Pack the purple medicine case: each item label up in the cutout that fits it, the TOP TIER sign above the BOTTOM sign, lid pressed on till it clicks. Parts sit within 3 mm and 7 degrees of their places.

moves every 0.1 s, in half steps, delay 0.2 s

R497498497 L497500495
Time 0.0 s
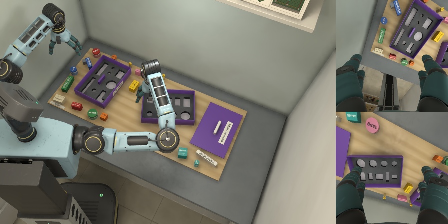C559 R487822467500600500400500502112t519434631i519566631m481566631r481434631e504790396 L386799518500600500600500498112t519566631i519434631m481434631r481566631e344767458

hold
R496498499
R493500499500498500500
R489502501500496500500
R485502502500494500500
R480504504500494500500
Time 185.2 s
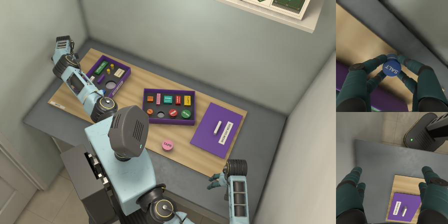C559 R567836365500600500404500528112t519434631i519566631m481566631r481434631e558792290 L375873547500600500477500597018t518517631i519483631m481482631r481517631e395786480

L502462494e482484484
L519434485e467462468
L538410475501502499500
L566398462501504499500i500509497m500509497
L589400451500506500500t500495498i500510496m500510496r500489496
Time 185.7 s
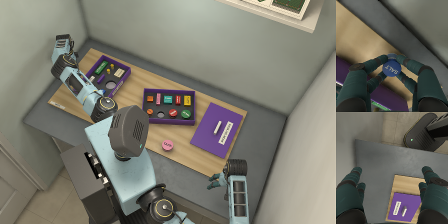C559 R567836365500600500404500528112t519434631i519566631m481566631r481434631e558792290 L376869546500600500477500597014t519515630i519485630m481484630r481515630e393783478

L610416440500508500500
L619432432499508499500
L626448427499508499500e487446451
L630458426499508499500
L633468423499508499500
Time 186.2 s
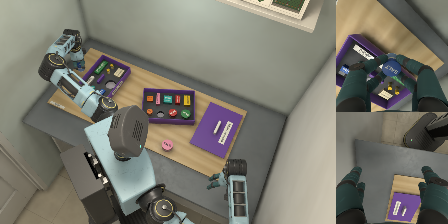C559 R567836365500600500404500528112t519434631i519566631m481566631r481434631e558792290 L390853539499600501480499598014t519515630i519485630m481484630r481515630e387768466

L634474421500508497500
L634482421497510497500
L634486421498510496500e507484498
L634490421497510497500e510492509
L634494421497508497500e514498520
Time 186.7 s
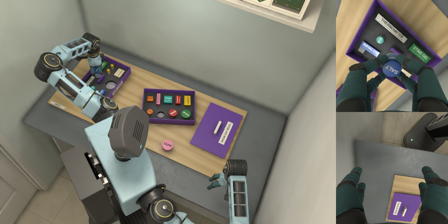C559 R567836365500600500404500528112t519434631i519566631m481566631r481434631e558792290 L417846524499600501485499599014t519515630i519485630m481484630r481515630e386759460

L634498421497508497500e519504533
L636502420497508497500e525510544
L636506420500508497500e532518555
L636508420499508499500e537532567
L634510421500508497500e544548577
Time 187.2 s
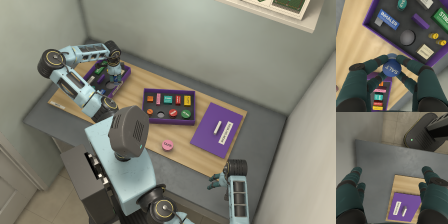C559 R567836365500600500404500528112t519434631i519566631m481566631r481434631e558792290 L443844509499600501492499600014t519515630i519485630m481484630r481515630e390758464

L634514421497508497500
L634516421498508496500
L633520423497508497500
L633524423500508497500
L629530424500508497500
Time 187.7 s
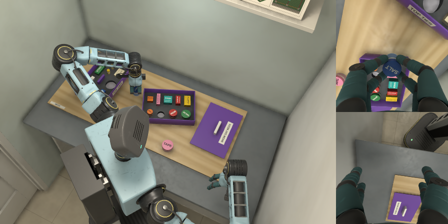C559 R567836365500600500404500528112t519434631i519566631m481566631r481434631e558792290 L470847494499600501497499600014t519515630i519485630m481484630r481515630e399768479

L618538431500506497500
L601544440500506497500
L570546458
L540544474
L515530486
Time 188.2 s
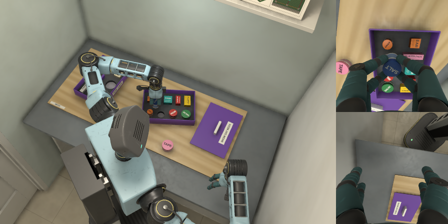C559 R567836365500600500404500528112t519434631i519566631m481566631r481434631e558792290 L494853481500600500502500600014t519515630i519485630m481484630r481515630e418798493

L504518493
L500506497
hold
hold
L499512501
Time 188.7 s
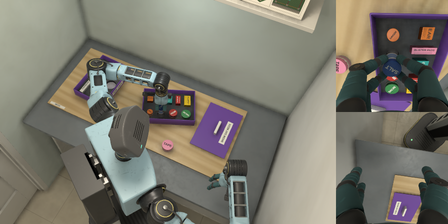C559 R567836365500600500404500528112t519434631i519566631m481566631r481434631e558792290 L499859478500600500504500600014t519515630i519485630m481484630r481515630e424806493

L499526501500502500500
L497540503
L497548500
L497544500
L499538499
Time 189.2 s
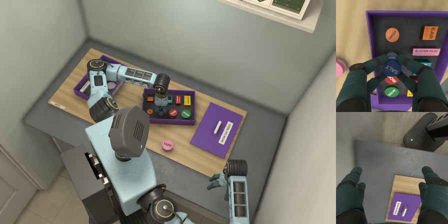C559 R567836365500600500404500528112t519434631i519566631m481566631r481434631e558792290 L499863478500600500504500600014t519515630i519485630m481484630r481515630e424806492

L499530499
L499526499
L499524499
L499520499
L499514499
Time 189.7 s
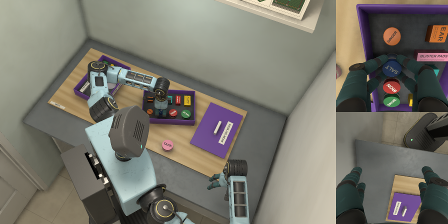C559 R567836365500600500404500528112t519434631i519566631m481566631r481434631e558792290 L499870478500600500504500600014t519515630i519485630m481484630r481515630e424809492

hold
hold
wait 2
Lt500498500i500505499m500505499r500494498
Lt500501500i500501500m500500501r500501500
Lt500502500i500498500m500498500r500502500
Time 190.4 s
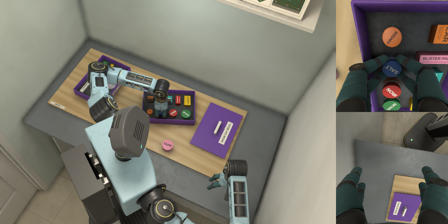C559 R567836365500600500404500528112t519434631i519566631m481566631r481434631e558792290 L499872478500600500504500600014t519515630i519485630m481484630r481515630e424810491

Lt500503500i500497500m500497500r500504500
hold
Lt500502500
hold
Lt500502500i500498500m500499500r500502500
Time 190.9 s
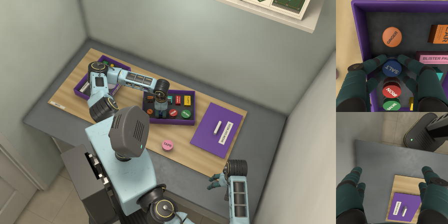C559 R567836365500600500404500528112t519434631i519566631m481566631r481434631e558792290 L499872478500600500504500600019t519518630i519483630m481482630r481518631e424810491

L499492499i500497500m500498500
L499478499t500502500
L500460492500502500500t500502501
L502446480
L507442453500508500500i500499501e519498506
L514450418500512500500r500501500
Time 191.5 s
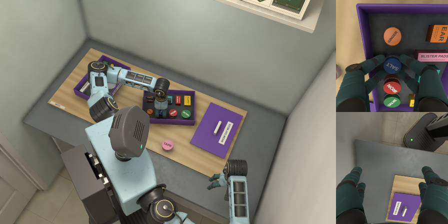C559 R567836365500600500404500528112t519434631i519566631m481566631r481434631e558792290 L499869478500600500505500600026t519522631i519479631m481479631r481521631e424809492

L519466388500518500500t500512500i500487500m500487500r500513500
L522484370500520500500t500516500i500484500m500483500r500517500
L524498361500520500500
L526510360500522500500
L523522363497520500500i500496500m500496500
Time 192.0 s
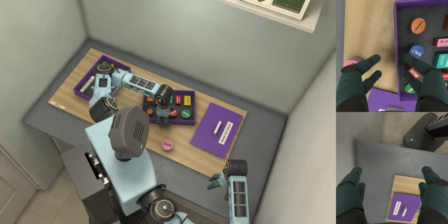C559 R567836365500600500404500528112t519434631i519566631m481566631r481434631e558792290 L502862460500600501514499599050t519534631i519468631m481468631r481533631e431813492

L522534370497520500500e593550465
L516540394499516499500e575534470
L511542430
L505534461499506499500
hold
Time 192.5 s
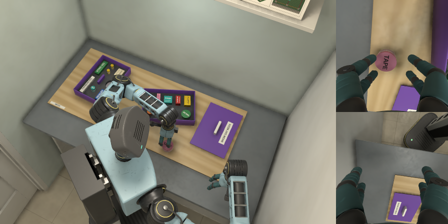C559 R567836365500600500404500528112t519434631i519566631m481566631r481434631e558792290 L507867436500600500527500596060t519538631i519462631m481462631r481538631e449825485

L498510493
hold
hold
hold
hold
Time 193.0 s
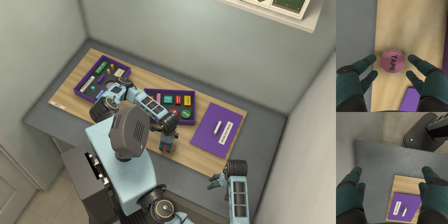C559 R567836365500600500404500528112t519434631i519566631m481566631r481434631e558792290 L507871432500600500528500596060t519538631i519462631m481462631r481538631e452827484

hold
L497500503
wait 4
L497506500501500501500
L499512499
L499520499
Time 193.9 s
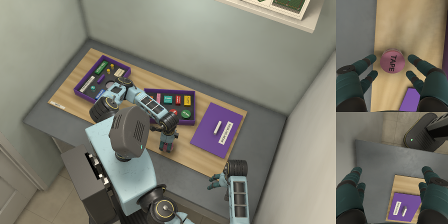C559 R567836365500600500404500528112t519434631i519566631m481566631r481434631e558792290 L507871433500600500528500596060t519538631i519462631m481462631r481538631e451827484

L500522500
L499518501
L499514501
hold
hold
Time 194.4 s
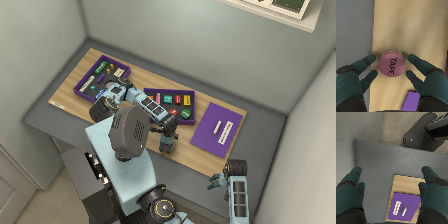C559 R567836365500600500404500528112t519434631i519566631m481566631r481434631e558792290 L508874433500600500528500596060t519538631i519462631m481462631r481538631e451828483

hold
Lt500494500i500506500m500506500r500494500
Lt500498500i500503500m500503500r500497500
Lt500495499i500508499m500509499r500491499
Lt500495500i500505500m500505500r500495500
Li500505500m500505500r500495500
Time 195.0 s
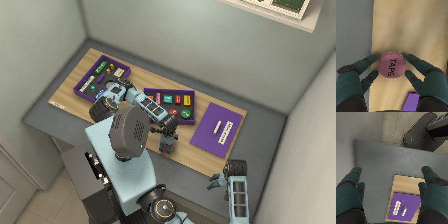C559 R567836365500600500404500528112t519434631i519566631m481566631r481434631e558792290 L508875433500600500528500596054t519535631i519465631m481465631r481535631e451828483

Lt500495500i500504500m500504500r500496500
Lt500499500
Lt500496499i500508498m500508499r500492499
Lt500493498i500513497m500513497r500487497
hold
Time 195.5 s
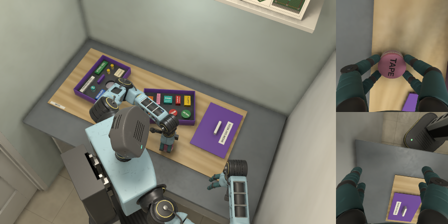C559 R567836365500600500404500528112t519434631i519566631m481566631r481434631e558792290 L508875433500600500528500596044t519530631i519470631m481470631r481530631e451828483

L499498499m500511498
L497484500r500488498
L495464506
L485438529
L474420557
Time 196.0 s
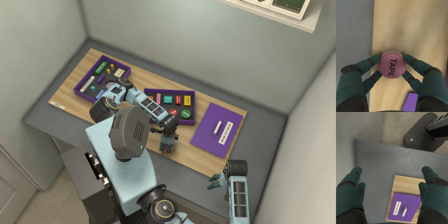C559 R567836365500600500404500528112t519434631i519566631m481566631r481434631e558792290 L508874433500600500528500596041t519528630i519472631m481472631r481529630e451828483

L460418587
L448424609
L441436624500498500500
L435448630
L430458633501498501500
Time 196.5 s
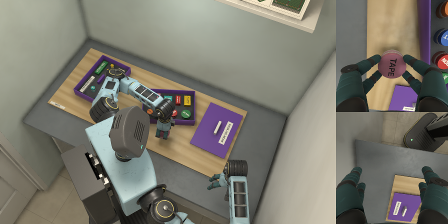C559 R567836365500600500404500528112t519434631i519566631m481566631r481434631e558792290 L502860446500600500528500596041t519528630i519472631m481472631r481529631e443819490

L427464633
L420468632501498501500
L415474628
L407478626
L402480622503498500500
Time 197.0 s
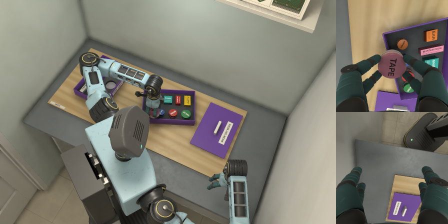C559 R567836365500600500404500528112t519434631i519566631m481566631r481434631e558792290 L488853472500600499527501596041t519528630i519472631m481472631r481529631e417796493

L396484617e428392433
L392488613e437414433
L384492606503498500500
L380496602501496501500
L374500597
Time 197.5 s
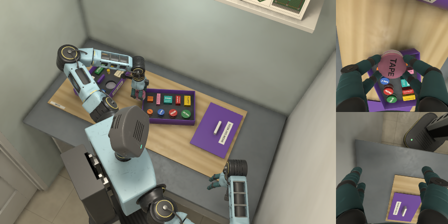C559 R567836365500600500404500528112t519434631i519566631m481566631r481434631e558792290 L469850495500600500526500596041t519528630i519472631m481472631r481529631e400771481

L372504592
L369510587
L370516583
L380526572501498501500e485502484
L395534561e490514496
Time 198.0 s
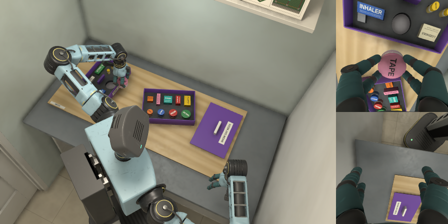C559 R567836365500600500404500528112t519434631i519566631m481566631r481434631e558792290 L445851514500600500525500597041t519528630i519472631m481472631r481529631e393762471

L426540541
L456542522
L482530508
L494518500
hold
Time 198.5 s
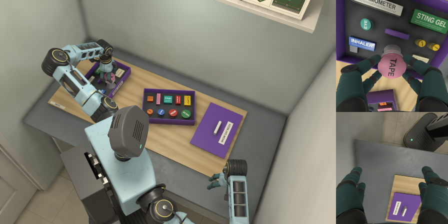C559 R567836365500600500404500528112t519434631i519566631m481566631r481434631e558792290 L429858524500600500524500597041t519528630i519472631m481472631r481529631e391764470

hold
hold
L500498497
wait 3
L501496496
hold
hold
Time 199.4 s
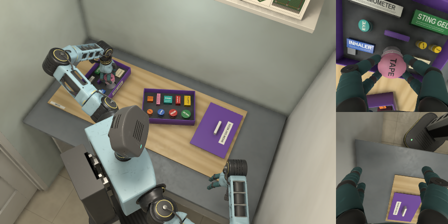C559 R567836365500600500404500528112t519434631i519566631m481566631r481434631e558792290 L429859524499600500524500597041t519528630i519472631m481472631r481529631e391765471

hold
hold
L499512499
L499526499
L500540497500500497500t499495500m500512497r500488497
L500546497
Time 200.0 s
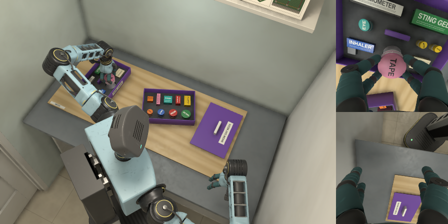C559 R567836365500600500404500528112t519434631i519566631m481566631r481434631e558792290 L429860524499600500524500597041t519528630i519472631m481472631r481529631e391765471

L499542499
L499536499
L499530499
L500526497
L500522497
